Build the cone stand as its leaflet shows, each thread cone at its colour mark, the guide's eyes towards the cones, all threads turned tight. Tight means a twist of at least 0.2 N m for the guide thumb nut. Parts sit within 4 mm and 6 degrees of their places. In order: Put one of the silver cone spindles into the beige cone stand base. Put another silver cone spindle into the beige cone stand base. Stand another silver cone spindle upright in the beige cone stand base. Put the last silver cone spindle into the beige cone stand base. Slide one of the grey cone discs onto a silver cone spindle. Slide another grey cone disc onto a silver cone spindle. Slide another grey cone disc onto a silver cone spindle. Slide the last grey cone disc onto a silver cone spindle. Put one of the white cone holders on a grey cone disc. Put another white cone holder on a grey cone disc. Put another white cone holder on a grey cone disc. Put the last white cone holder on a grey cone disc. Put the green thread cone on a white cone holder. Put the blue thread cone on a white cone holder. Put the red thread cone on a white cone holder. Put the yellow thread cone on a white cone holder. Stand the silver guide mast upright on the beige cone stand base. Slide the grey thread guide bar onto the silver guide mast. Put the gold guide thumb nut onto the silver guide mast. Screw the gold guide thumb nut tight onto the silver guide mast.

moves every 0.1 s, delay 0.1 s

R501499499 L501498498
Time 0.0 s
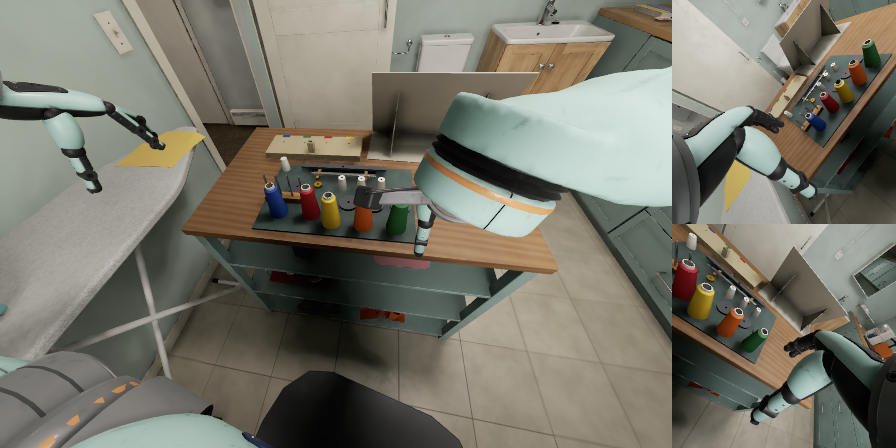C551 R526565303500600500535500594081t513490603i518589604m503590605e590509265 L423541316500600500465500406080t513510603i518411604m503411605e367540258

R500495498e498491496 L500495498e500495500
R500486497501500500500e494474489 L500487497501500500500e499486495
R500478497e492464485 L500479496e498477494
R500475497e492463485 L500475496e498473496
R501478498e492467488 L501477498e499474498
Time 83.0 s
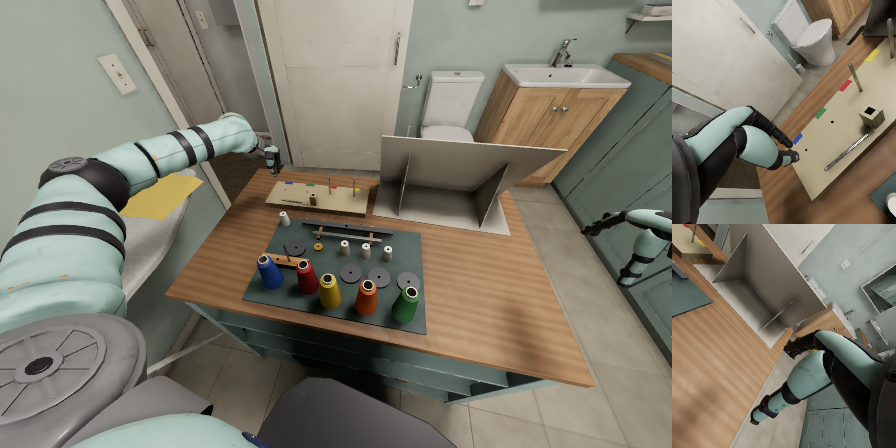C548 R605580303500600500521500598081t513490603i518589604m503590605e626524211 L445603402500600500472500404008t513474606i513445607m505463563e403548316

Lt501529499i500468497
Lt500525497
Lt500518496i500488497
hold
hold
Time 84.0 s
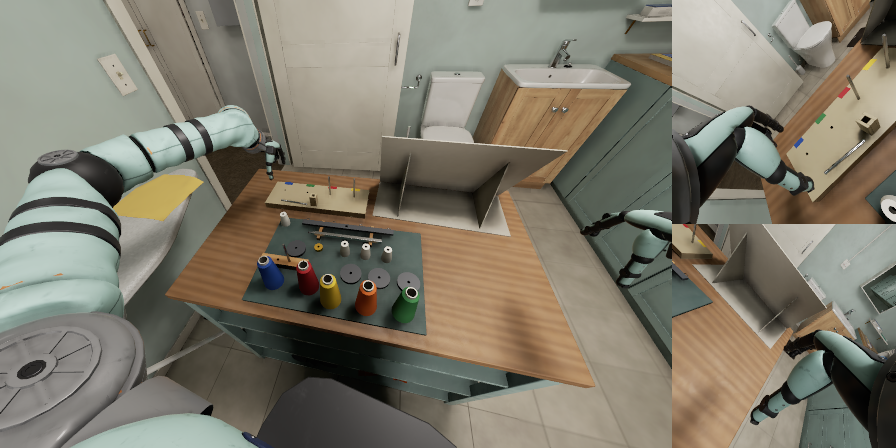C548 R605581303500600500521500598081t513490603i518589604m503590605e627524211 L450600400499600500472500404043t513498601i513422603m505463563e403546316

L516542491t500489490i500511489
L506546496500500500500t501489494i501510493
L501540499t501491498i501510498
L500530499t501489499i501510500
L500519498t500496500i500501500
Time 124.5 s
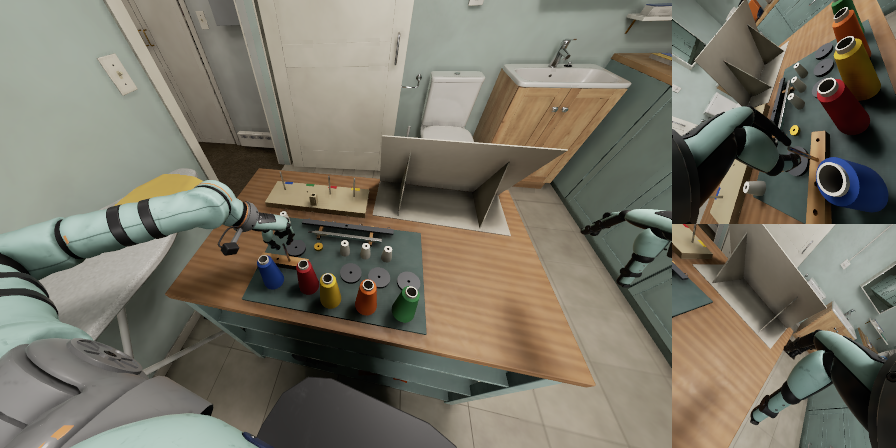C548 R605580303500600500521500598081t513490603i518589604m503590605e627524211 L459613336500600500413500451007t513475604i513447605m505463562e377560287

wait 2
Lt500498500i500501500
Lt500496500i500503500
hold
Lt500497500i500503500
hold
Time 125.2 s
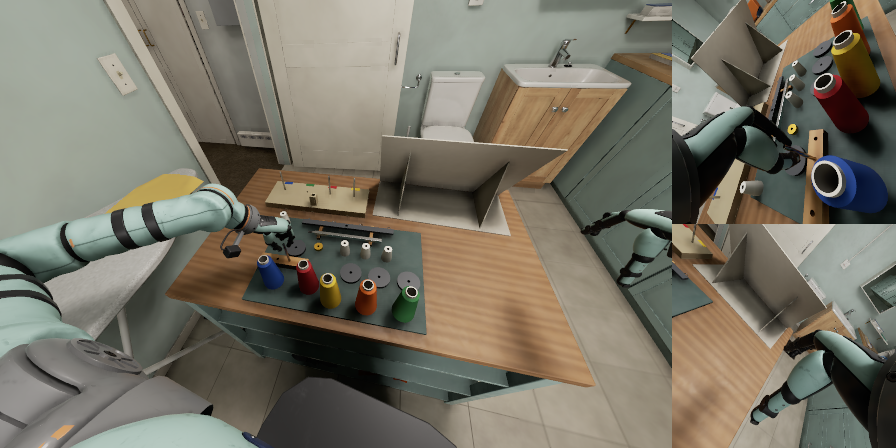C548 R605580303500600500521500598081t513490603i518589604m503590605e627524211 L459614336500600500413500451001t513471604i513450605m505463562e377561287

Lt500497499i500503499m500500499
Lt499500500i500501500m500501500
Lt499500500m500501500
Lt500497499i500503499m500500498
Lm500500497
Lt500500501i500500501m500499501
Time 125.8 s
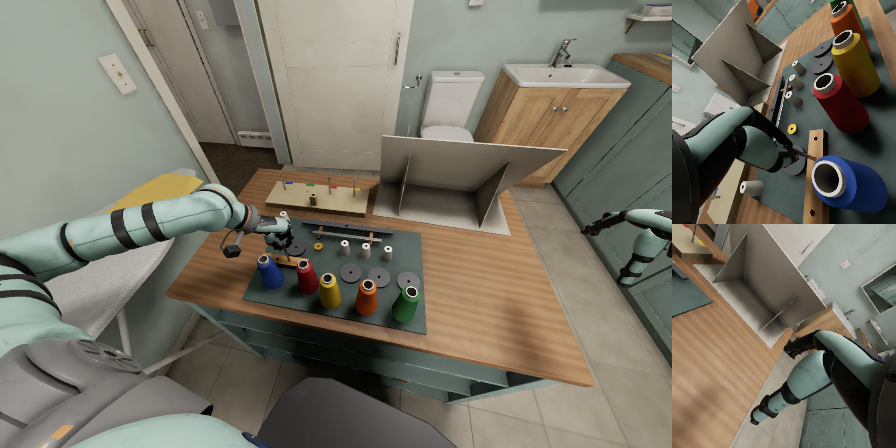C548 R605580303500600500521500598081t513490603i518589604m503590605e627524211 L459614336500600500413500451000t513469603i514453604m505464560e377561287

Lt500500501i500499500m500500502
Lt500497499i500503499m500500499
Lt501495499i501505499
Lm500500497
Lm500500497
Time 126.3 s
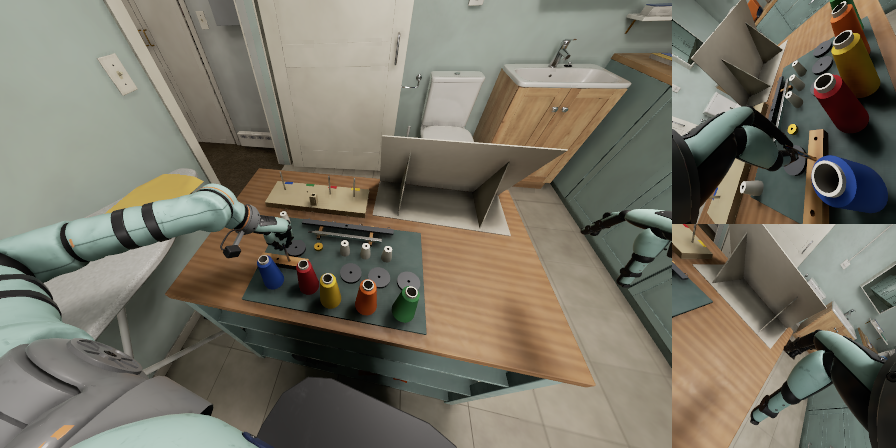C548 R605580303500600500521500598081t513490603i518589604m503590605e627524211 L459614336500600500413500451000t513468604i514453605m505464560e377561287

Lt500495499i500504499
L500496499t500497499i500503499m500500498
L500485499i500502499
L500471499t500498499m500500501
L499460500500499500500t500499500i500501500
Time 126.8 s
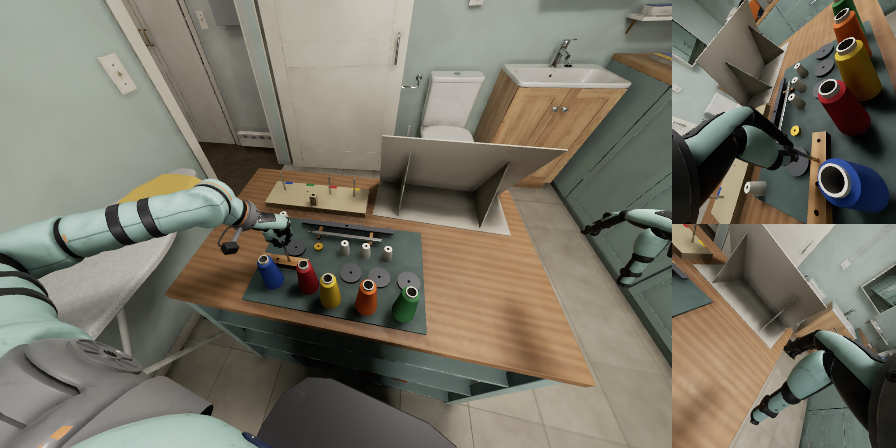C548 R605580303500600500521500598081t513490603i518589604m503590605e627524211 L459607336500600500413500451000t513469604i514453605m505463557e377555287

L500457502500498500500t500498500m500500502
L500470506500496500500t501495499i501504499
L500485511500493500500t501496499i501504499m500500499
L501494516500489500500m500500499
L502498520500486500500t500498499i500503499
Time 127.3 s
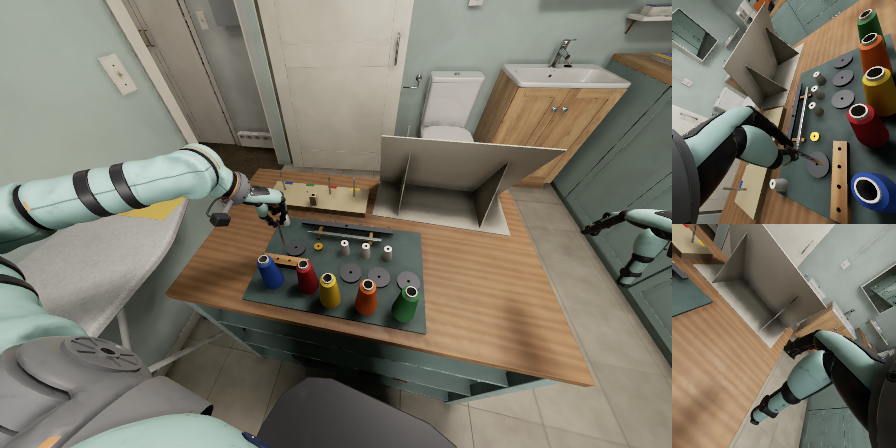C548 R605580303500600500521500598081t513490603i518589604m503590605e627524212 L460594342500600500419500441000t513468605i514453605m505463558e378547290

L502500523500484500500i500502499m500500501
L502500524500483500500
L502499525501483500500t500498500m500500502
L502499525501483500500
L502500525501482500500i500501500
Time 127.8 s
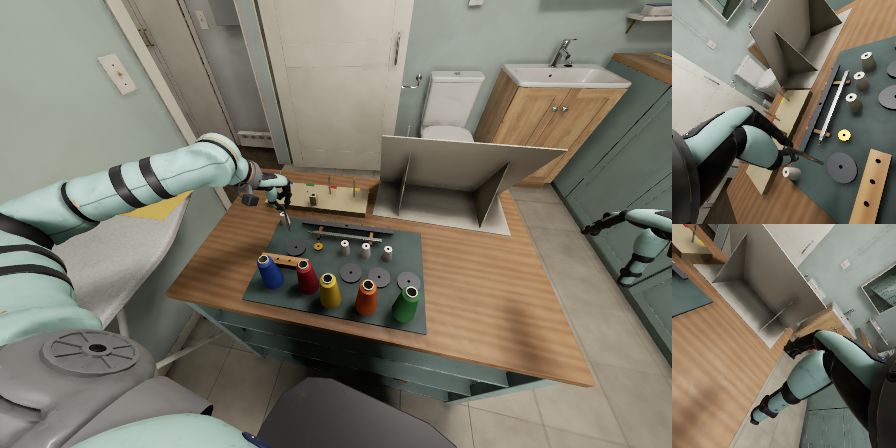C548 R605580303500600500521500598081t513490603i518589604m503590605e627524211 L461595356500600499442500419000t512469605i514453605m505463560e384554298

L501500526501482500500m500500501
L501499526501482500500
L502500525501483500500
L502500525501483500500t500499499
L502499525501482501500
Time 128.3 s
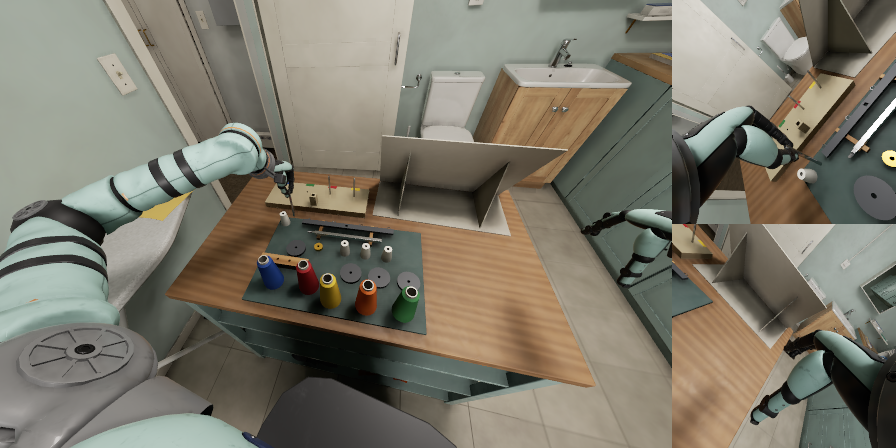C548 R605580303500600500521500598081t513490603i518589604m503590605e626524211 L462596371500600500472500404000t512469605i513452606m505463561e393560307

L502499525501482501500
L502500526501482500500
L502500525501483500500
L501500525500483500500
L501500526501482500500
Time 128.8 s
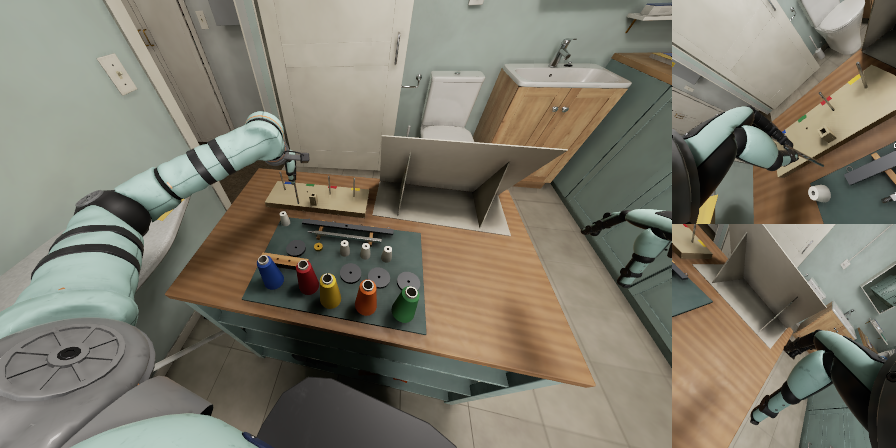C548 R605580303500600500521500598081t513490603i518589604m503590605e626524211 L463596386500600499506499400000t512469604i513453606m505463561e405562316

L502500526501482500500
L502500525501483500500
L502500525501483501500
L502500525501483501500
L501500524501483500500
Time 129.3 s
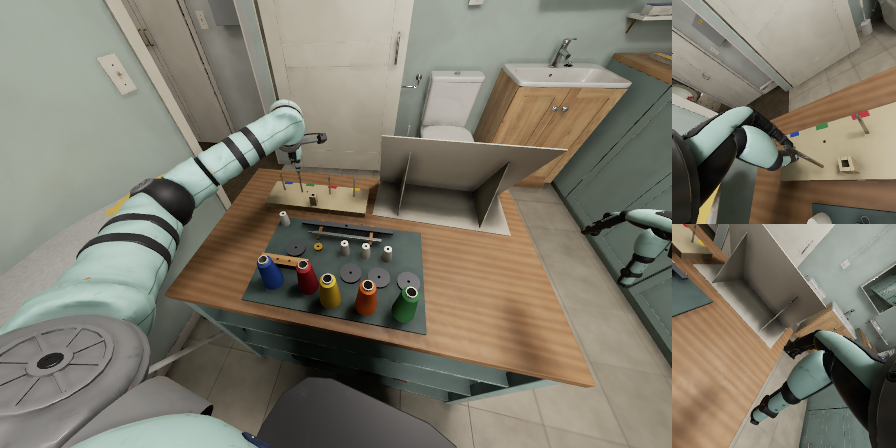C548 R605580303500600500521500598081t513490603i518589604m503590605e626524211 L464597401500600499539499408000t512469604i513453606m505463561e422563324

L501501521501485500500
L501503518501487501500
L500505513501490501500
L500509509501493500500
L500516505501496500500
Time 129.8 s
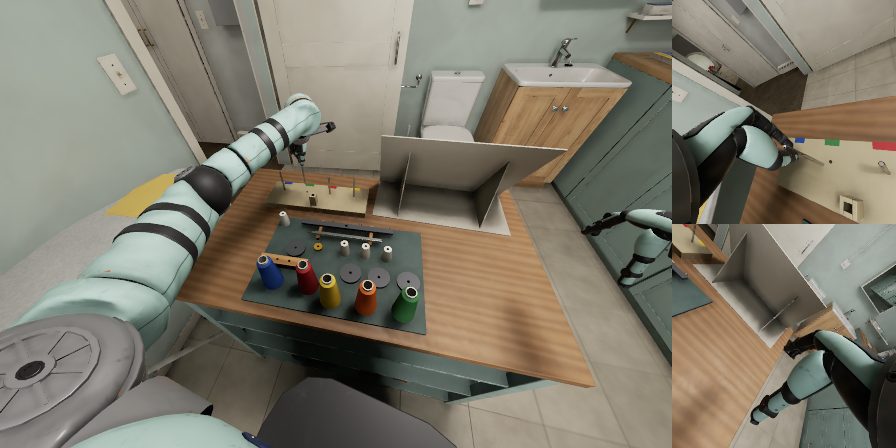C548 R605580303500600500521500598081t513490603i518589604m503590605e626524211 L465600410500600500558500419000t512469604i513453606m505463561e438561327

L500520501500498500500
L499516499500499500500
L498508499
L499503499
hold
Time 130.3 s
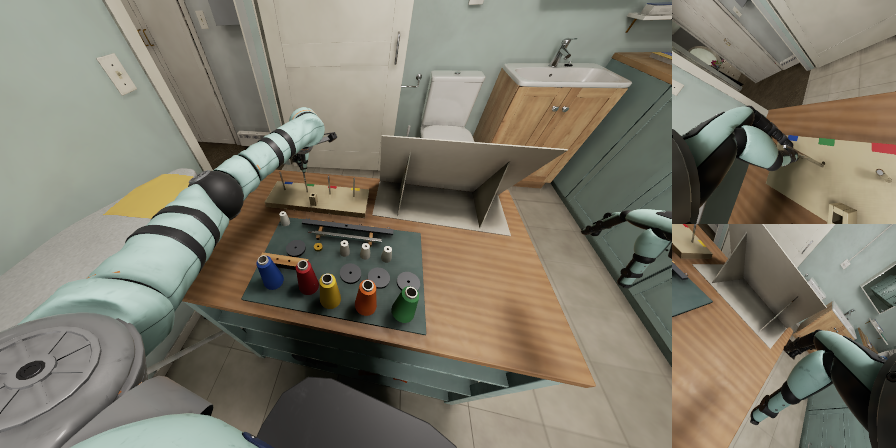C548 R605580303500600500521500598081t513490603i518589604m503590605e626524211 L465607411500600500560500420000t512469604i513453606m505463561e441563327

hold
L499499498
L499499498
hold
hold
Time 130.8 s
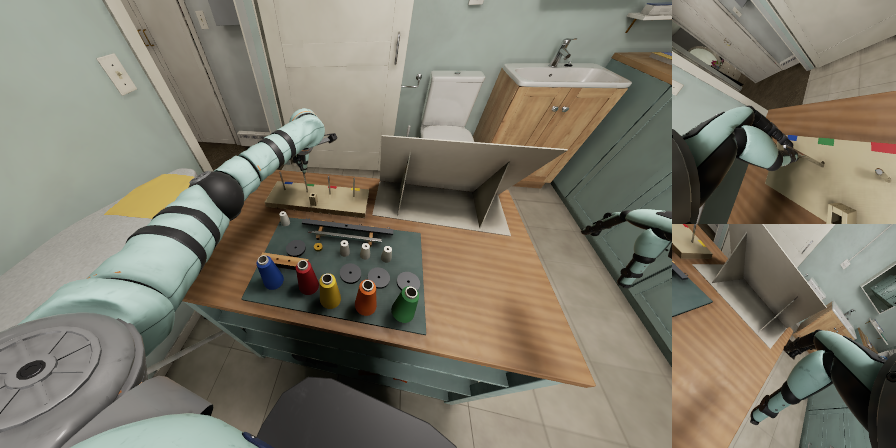C548 R605580303500600500521500598081t513490603i518589604m503590605e626524211 L465607411500600500560500420000t512469604i513453606m505463561e441563327

hold
hold
L499498497
hold
hold
